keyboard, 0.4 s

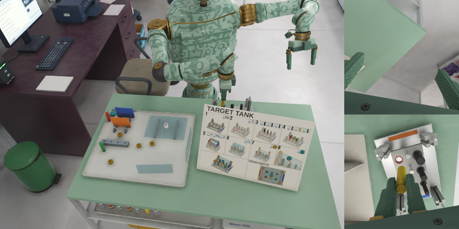R 168 872 913, -1 100 0, 7 0 100, 15. L 550 825 1053, 8 92 -38, 98 0 21, 110. Base. Camera 1056, -6 73 68, 100 8 0

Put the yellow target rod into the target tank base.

R> d45 f34 s10 x15
